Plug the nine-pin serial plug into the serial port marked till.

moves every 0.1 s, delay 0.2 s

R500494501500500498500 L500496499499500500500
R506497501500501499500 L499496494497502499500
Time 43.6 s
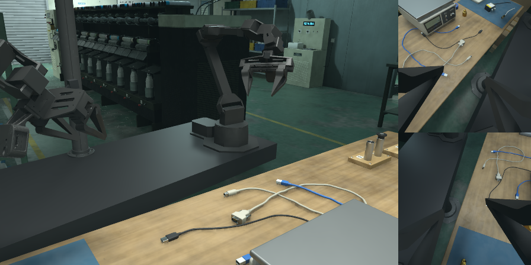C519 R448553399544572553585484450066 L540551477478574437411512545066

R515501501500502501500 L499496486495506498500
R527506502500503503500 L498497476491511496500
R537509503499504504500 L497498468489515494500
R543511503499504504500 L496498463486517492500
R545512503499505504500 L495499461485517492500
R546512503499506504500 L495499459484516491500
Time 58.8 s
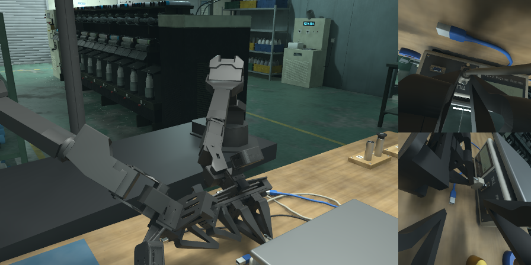C519 R511592370580560509552441438059 L528596377548549427584498554014

L509486492497500500500
L511485493
L513485493496499500500
L514485493
hold
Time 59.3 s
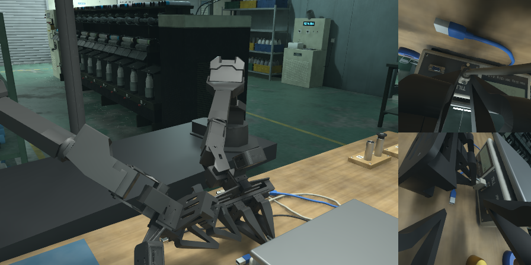C519 R511592370580560509552441438059 L529596376548549427584498554014

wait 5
L516484494496498499500
L519483493
L522482492
L524482492496497498500
L527481492
L530480492
L532479492496496498500
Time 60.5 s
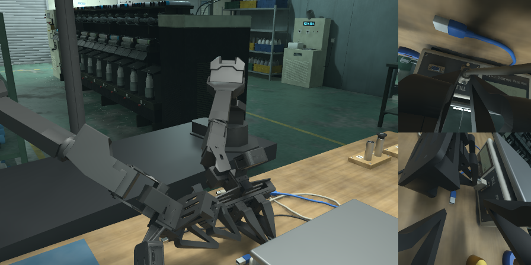C519 R511592370580560509552441438059 L529596375547549427584499554014

L534479492
L534479493
hold
hold
L533479493
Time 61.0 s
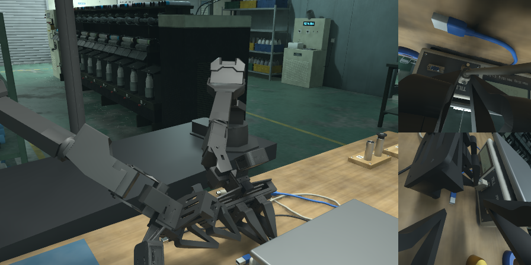C519 R511592370580560509552441438059 L530596375547549427584498554014

L526481493496497498500
L518481494496498499500
L507475496495499500500
L497469497494500501500
L494467498494501501500
L492468498
hold
L492468498
L494468498
L495467498
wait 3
L495467498494501501522
hold
hold
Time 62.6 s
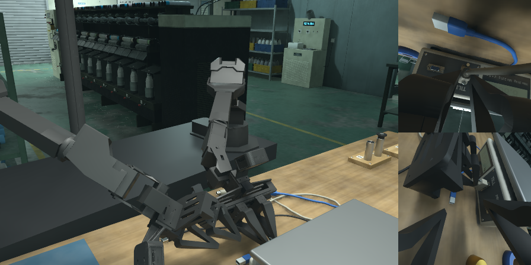C519 R511592370580560509552441438059 L530596375548549427584499554014

hold
L497466497
hold
R500472498 L496465500
R496467498499500494500 L494463504
R491463498 L490457511495500500500
R486460498 L484449518
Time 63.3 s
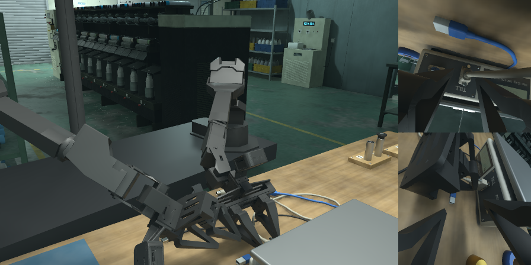C519 R511592370580560509552441438059 L529596375548549427584499554036

R483459497499500495500 L479442527494500501500
R481461496 L474435536
R482463496 L473434538494500502500
R484465497 L476437534
R488468498 L482446526
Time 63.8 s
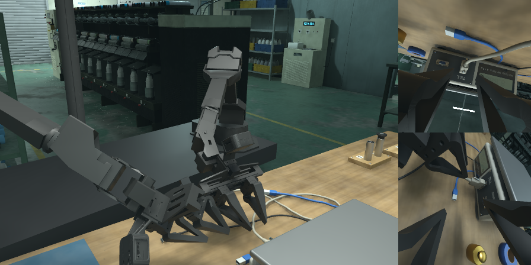C519 R505588370580559510552441438059 L523589385548550427584499554036

hold
hold
hold
hold
L499471502
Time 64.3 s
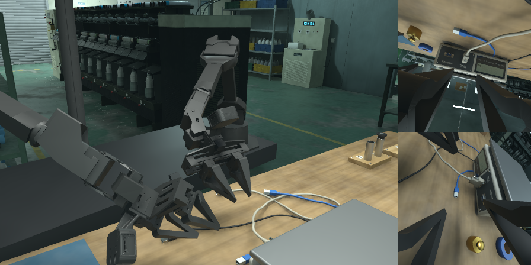C519 R501586369580559510552441438059 L517581392547549427584499554036

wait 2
L505472510497497504500
L511473519499493508500
L517474530501489512500
L521475538502486514500
L522477543503484516500
L522479545503483517500
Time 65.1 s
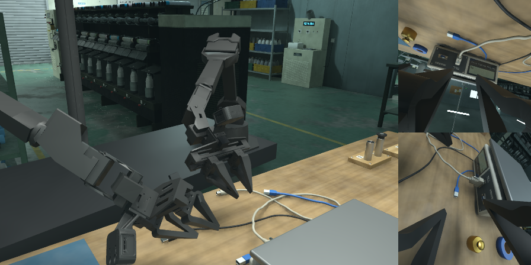C519 R501586369580559510552441438059 L520582398549556433580503560036

L521481545504483517500
L520484545504483517500
L519487544504483517500
L519489542505482516500
L519492540505482516500
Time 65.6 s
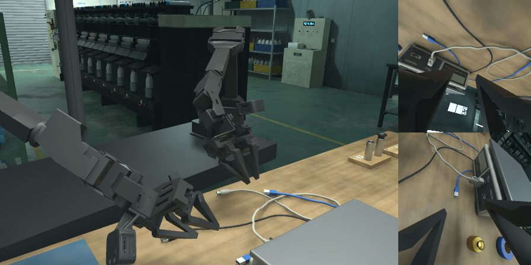C519 R501586369580559510552441438059 L527583415548572450563511577036

L519495538506482516500
L518498536506482516500
L517501535506482515500
L517506533507482514500
L516509532507482513500
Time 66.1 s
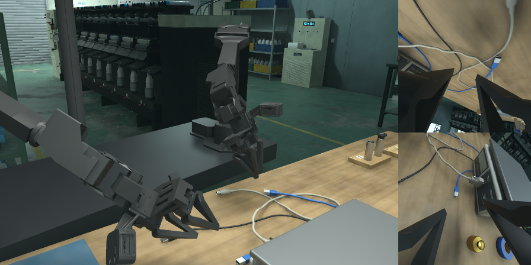C519 R501586369580559510552441438059 L534588429541586471541511591036

L516507530506486510500
L515503527505490506500
L512496519
L508490511
hold
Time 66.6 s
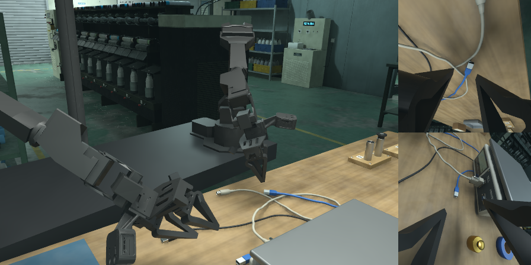C519 R501586369580559510552441438059 L539596441533594490522502598036

hold
hold
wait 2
L504496498497501500491
L507506497498502499500
L511515495498503499500
